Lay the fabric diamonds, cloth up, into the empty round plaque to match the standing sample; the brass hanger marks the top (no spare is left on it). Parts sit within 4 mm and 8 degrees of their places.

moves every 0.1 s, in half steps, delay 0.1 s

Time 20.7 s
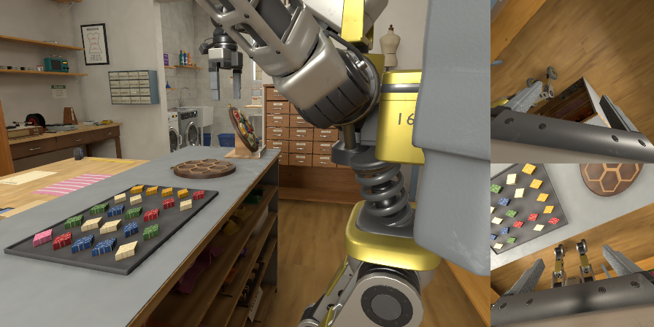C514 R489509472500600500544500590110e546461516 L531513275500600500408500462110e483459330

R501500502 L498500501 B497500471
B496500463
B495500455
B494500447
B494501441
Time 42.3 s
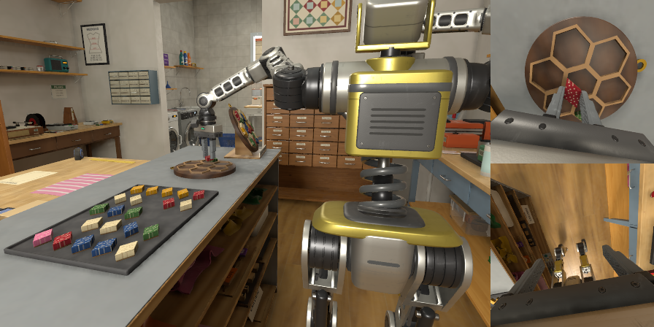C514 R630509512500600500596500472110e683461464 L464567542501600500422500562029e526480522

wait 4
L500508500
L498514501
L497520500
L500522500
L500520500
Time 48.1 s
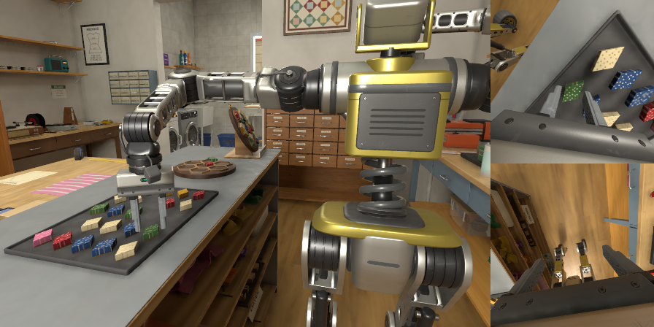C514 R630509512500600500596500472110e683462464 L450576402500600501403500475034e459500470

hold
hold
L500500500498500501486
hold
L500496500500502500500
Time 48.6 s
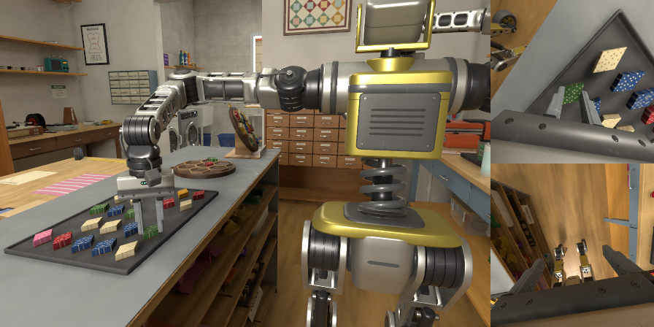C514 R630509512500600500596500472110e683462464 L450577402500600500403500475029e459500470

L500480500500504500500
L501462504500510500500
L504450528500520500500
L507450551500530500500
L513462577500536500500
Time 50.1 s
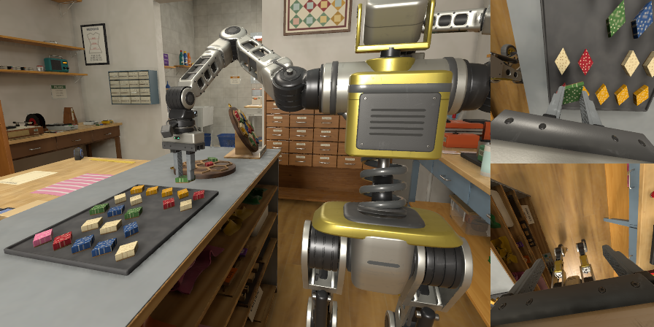C514 R630509512500600500596500472110e683462464 L460562461500600500414500551029e499465508

L516496607500536500500e580482526
L516496607500536500500
L516496607502536499500
L515496606503536500500
L516496607503534500500
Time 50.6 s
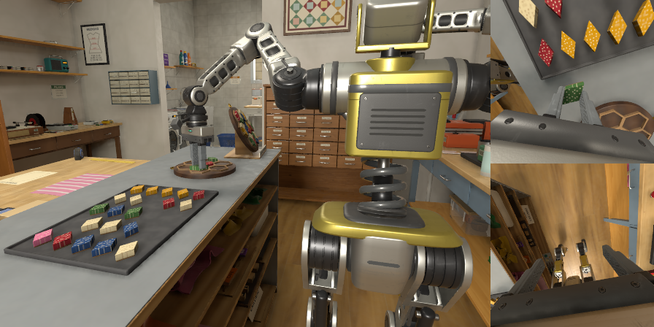C514 R630509512500600500596500472110e683462464 L464561489500600499436500577029e519464514

L516496607500536500500
L516496607500536500500
L518496606502536499500
L518498606502536499500
L515500606500536500500
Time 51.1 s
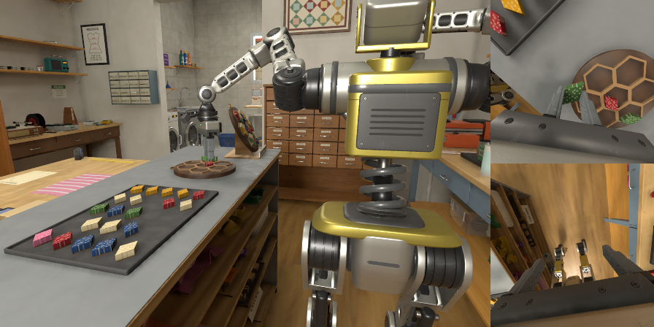C514 R630509512500600500596500472110e683462464 L469560518500600500465500594029e531468517

L515502606501536502500
L515508593502536499500
L514514578502536499500e496518508
L508522555501536502500e491516507
L503526533501534502500
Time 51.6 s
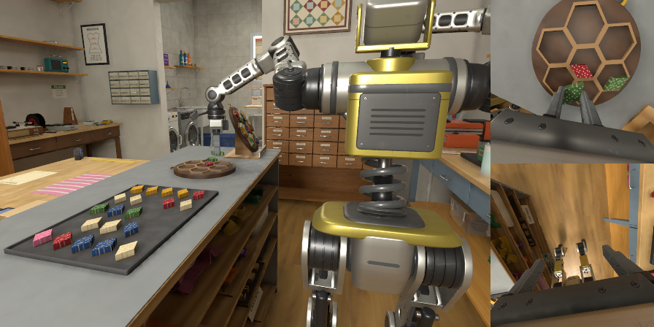C514 R630509512500600500596500472110e683462464 L474563543500600500499500600029e533474520

L501524514502524499500
L501516504502514499500
L500508500500506500500
hold
hold
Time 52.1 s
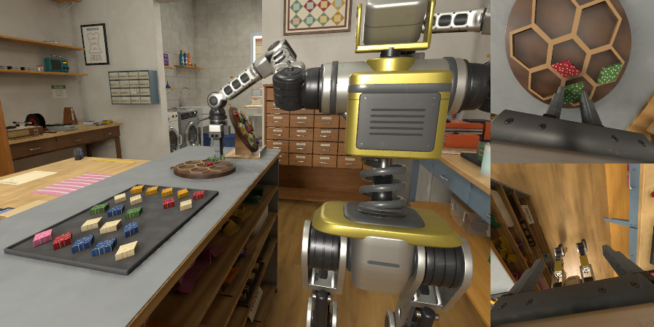C514 R630509512500600500596500472110e683462464 L474567545500600500515500599029e531476521

hold
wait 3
L500508500500502500500
L498516501
L498522501
L500522500
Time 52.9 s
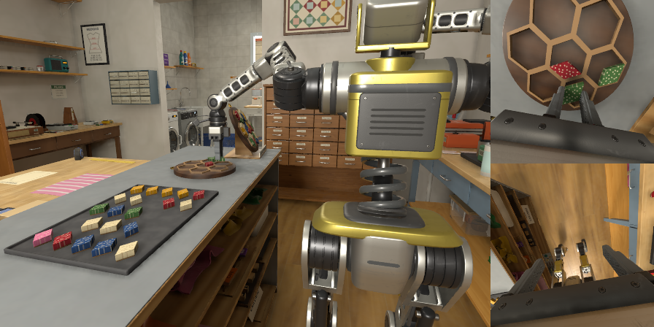C514 R630509512500600500596500472110e683462464 L474570545500600500515500599029e530477521

L500518500
L500514500
L500510500
L500506500500500500510
L500502500500500500507
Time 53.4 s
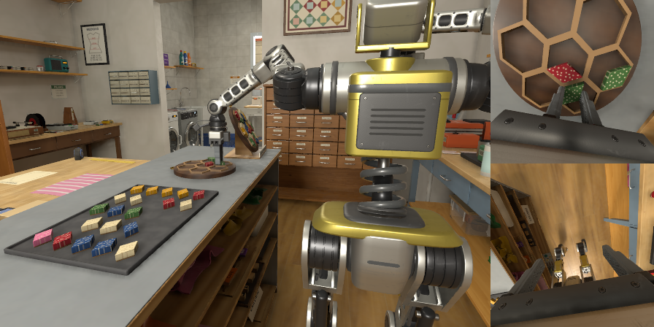C514 R630509512500600500596500472110e683461464 L474573545500600500515500599031e529479522

hold
hold
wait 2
L497482492500498500505
L494464482500496500500
L486462457500492500500
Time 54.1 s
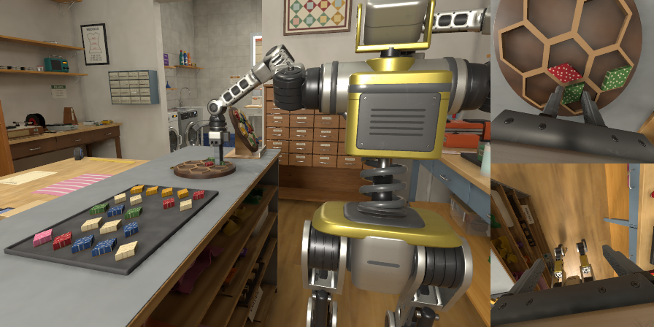C514 R630509512500600500596500472110e683461464 L473571544500600500514500599041e530477521

L477474432500488500500
L468484411500486500500
L466490399500486500500
L464494393500486500500
L463496392500486500500e449472477
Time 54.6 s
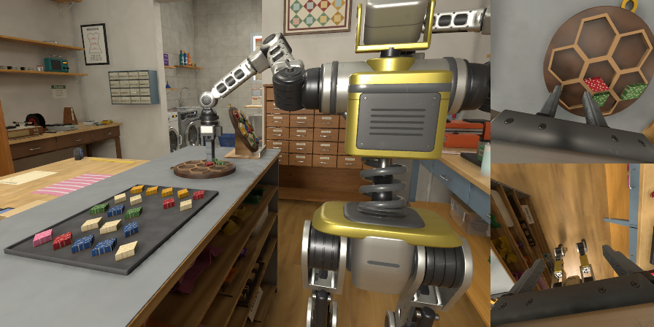C514 R630509512500600500596500472110e683462464 L466565523500600500503500600041e523468517

L461496393500486500500e443476476
L461496393498486501500e442482475
L464496393497486500500
L464498393499486498500
L464498393500486500500
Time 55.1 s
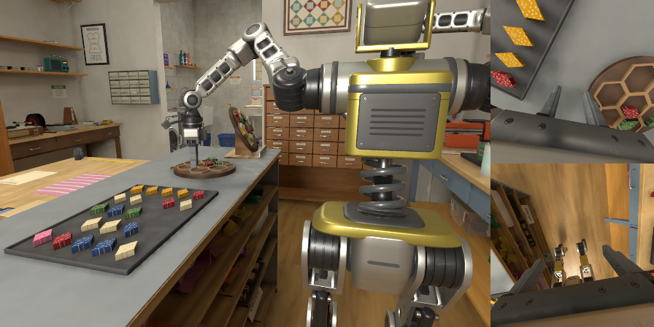C514 R630509512500600500596500472110e683462464 L455564494500600500490500599041e507463510

L461496393498486501500
L463496392498484501500
L462496395500486500500
L462498395500486500500
L462498395498486501500
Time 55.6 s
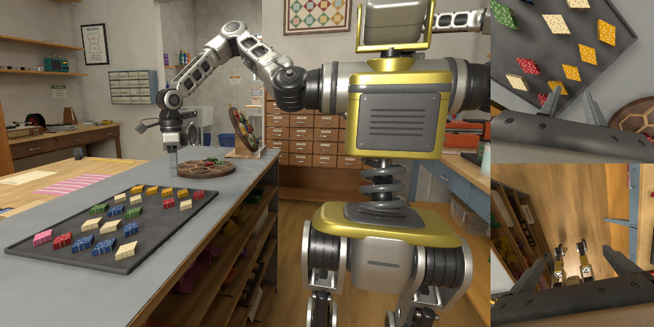C514 R630509512500600500596500472110e683462464 L445563466500600501477499597041e488465500

L464496393498486501500
L463496392500486500500
L463498392500486500500
L462498395498486501500
L462498395498486501500
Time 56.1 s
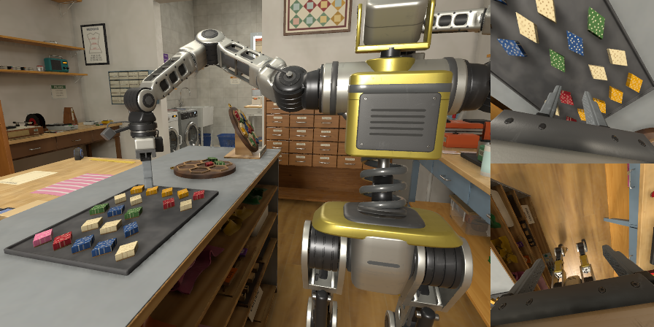C514 R630509512500600500596500472110e683462464 L435563437500600500464500593041e471475487

L464502396500484500500
L468508405500486500500
L472514420498486501500
L481522444498486501500
L488528466500486500500
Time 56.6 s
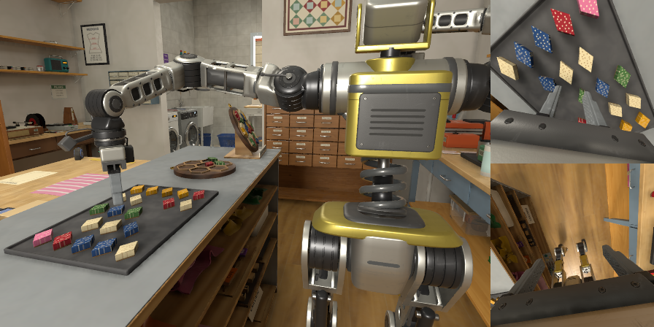C514 R630509512500600500596500472110e683462464 L426565412500600500452500588041e460494473

L493524485501490502500
L496516495500494503500
L500508500
hold
hold
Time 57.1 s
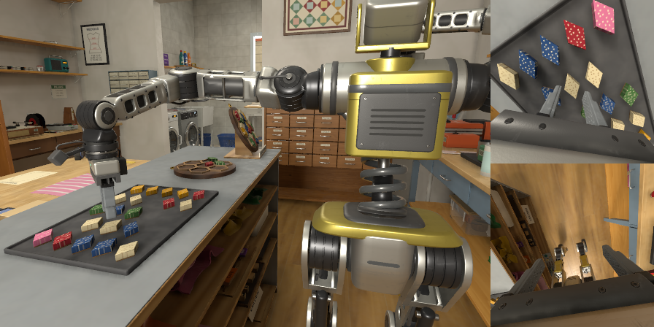C514 R630509512500600500596500472110e683462464 L425569409500600500446500584041e459497471

hold
hold
L498516497
L496532495500498500500
L498536497
L499528498500500500493
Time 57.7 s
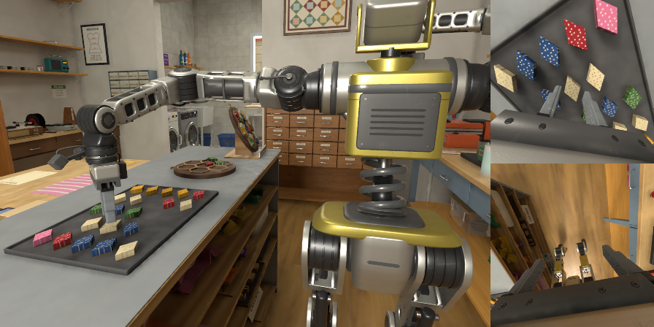C514 R630509512500600500596500472110e683462464 L424573409500600500446500584041e459500469

L500516500
L500508500
hold
hold
L500500500500500500486
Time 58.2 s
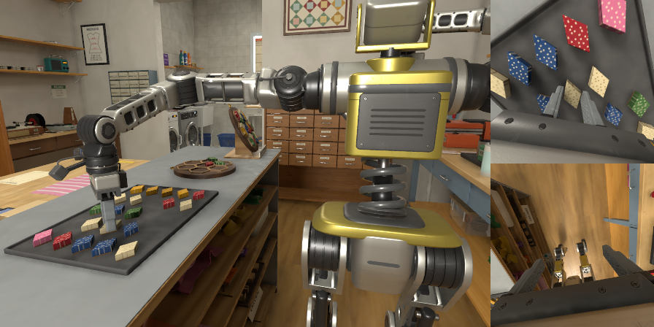C514 R630509512500600500596500472110e683462464 L424577409500600500446500584034e459501469

hold
L500496500
L500480500
L501460504500498500500
L504450525500496500500
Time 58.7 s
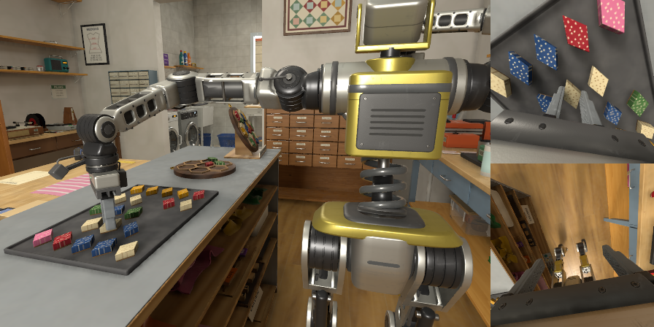C514 R630509512500600500596500472110e683462464 L424574409500600500446500584029e459499470

L510450551500496500500
L517462576499494498500
L521476593500494497500
L522486602502494499500
L522492605500494500500
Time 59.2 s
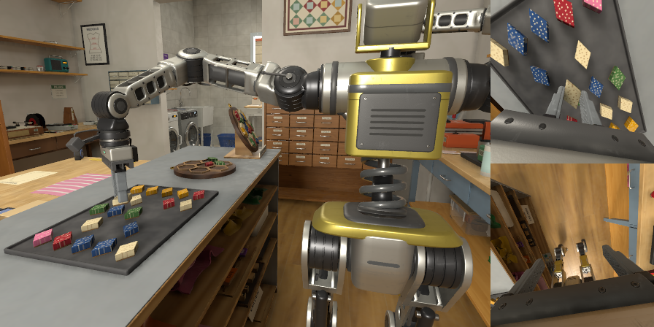C514 R630509512500600500596500472110e683462464 L428564427500600500442500581029e468479483

L522494605500494500500
L522496605
L521498603502496499500
L521498603502494499500
L522496605500494500500
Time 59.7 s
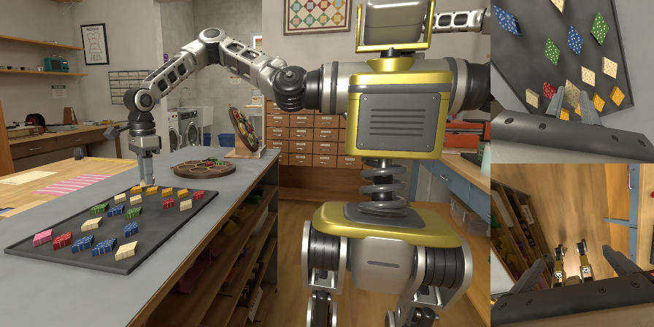C514 R630509512500600500596500472110e683462464 L434563455500600500438500578029e482469496

L522496605500494500500
L522496605500494500500
L522498605502494499500
L522496605502494499500
L521496603502494499500
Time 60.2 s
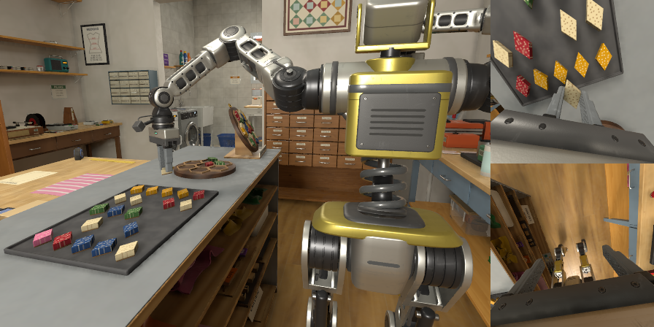C514 R630509512500600500596500472110e683462464 L441562483500600500433500575029e498467508

L521496603500496500500
L522498605500496500500
L522496605500494500500
L522496605502494499500
L521496603503494500500
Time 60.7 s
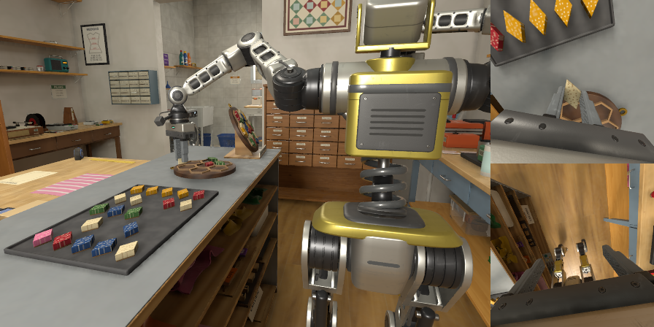C514 R630509512500600500596500472110e683462464 L447561511500600499430501571029e511472516

L521498603503494500500e529520518
L522498605500494500500e522522515
L522498605500494500500
L522498605500494500500
L520502602502494499500
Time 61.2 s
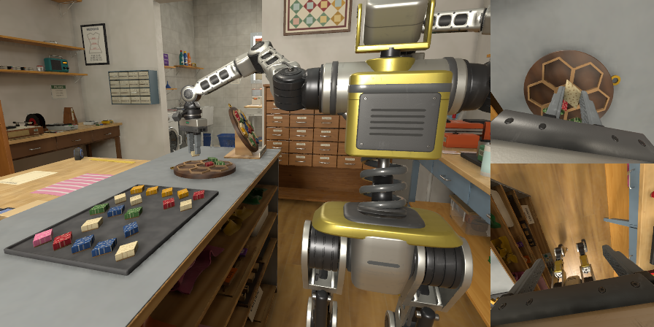C514 R630509512500600500596500472110e683462464 L453560539500600499426500567029e517479521

L518508590
L515514577503494500500
L511522555501494502500
L505528532500494500500
L503524513
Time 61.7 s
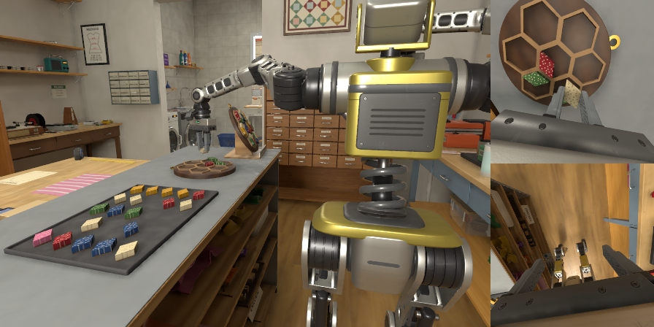C514 R630509512500600500596500472110e683462464 L457564559500600499423500563029e516489523

L501516504
hold
hold
hold
hold
hold
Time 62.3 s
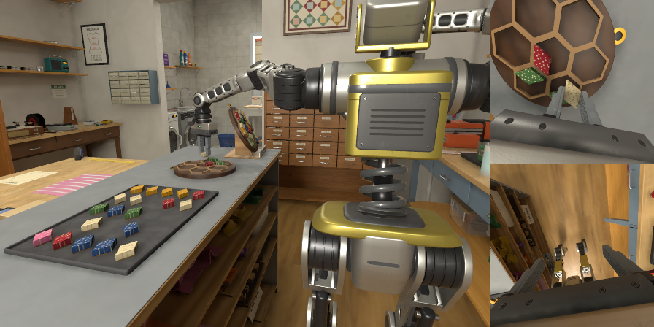C514 R630509512500600500596500472110e683462464 L458567560500600500422500563029e515490523

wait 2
L499508498500498500500
L499516498
L499520498
L500518500
L501514502
L502510503
